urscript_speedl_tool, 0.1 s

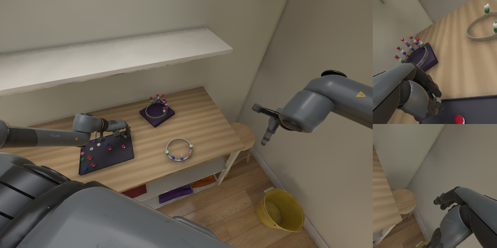R 306 426 309, 0 100 0, 61 0 79, 96, tips 17 -13 122, 29 106 123, 6 107 125, -18 107 121. L -336 651 439, -1 100 -1, -65 -1 -76, 8, tips 17 -34 124, 25 -60 125, 6 -58 125, -13 -41 60. Camera 1499, 0 78 63, 100 0 0

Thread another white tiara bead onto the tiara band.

speedl(in_tool([0.000, 0.000, 0.000, 0.00, 0.00, 0.00]), a=5) # right
rq_move(0) # right
set_thumb([0.000, 0.000, 0.000]) # right
set_index([0.000, 0.000, 0.000]) # right
set_middle([0.000, 0.000, 0.000]) # right
set_ring([0.000, 0.000, 0.000]) # right
speedl(in_tool([0.263, -0.083, -0.036, 0.06, 0.05, -0.45]), a=5) # left
rq_move(255) # left
set_thumb([0.000, 0.000, 0.000]) # left
set_index([0.000, 0.000, 0.000]) # left
set_middle([0.000, 0.000, 0.000]) # left
set_ring([0.000, 0.000, 0.000]) # left
